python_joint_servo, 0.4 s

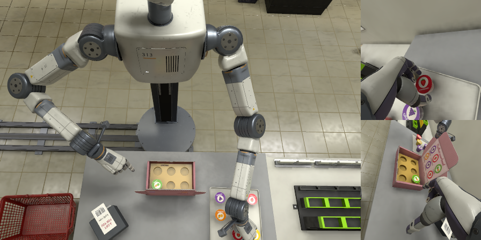R joints 22 62 -45 122 67 -51 -15, 410 -193 963, 0 0 -100, 50 87 0, 72, tips 15 -12 123, 15 106 124, 6 44 75, -10 40 66, -21 39 60. L joints 46 22 -49 48 13 -56 75, 715 310 849, 8 -9 -99, -73 -68 0, 38, tips 15 -10 124, 15 -82 125, 6 -43 74, -10 -40 66, -21 -39 59. Torso joints 835. Base. Camera 635 17 1987, -38 5 -92, 4 100 4
right.servo_j([0.383, 1.086, -0.789, 2.127, 1.161, -0.898, -0.262])
right.gripper.move(0.072)
right.move_thumb(0.015, -0.012, 0.123)
right.move_index(0.015, 0.106, 0.124)
right.move_middle(0.006, 0.044, 0.075)
right.move_ring(-0.010, 0.040, 0.066)
right.move_little(-0.021, 0.039, 0.060)
left.servo_j([0.810, 0.383, -0.854, 0.838, 0.229, -0.982, 1.311])
left.gripper.move(0.038)
left.move_thumb(0.015, -0.010, 0.124)
left.move_index(0.015, -0.082, 0.125)
left.move_middle(0.006, -0.043, 0.074)
left.move_ring(-0.010, -0.040, 0.066)
left.move_little(-0.021, -0.039, 0.059)
torso.move(0.835)
base.move(0.000, 0.000, 0.000)

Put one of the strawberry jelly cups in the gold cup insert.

right.move_index(0.016, 0.106, 0.124)
right.move_middle(0.006, 0.043, 0.075)
right.move_ring(-0.010, 0.040, 0.067)
left.servo_j([0.810, 0.363, -0.855, 0.785, 0.218, -0.942, 1.315])
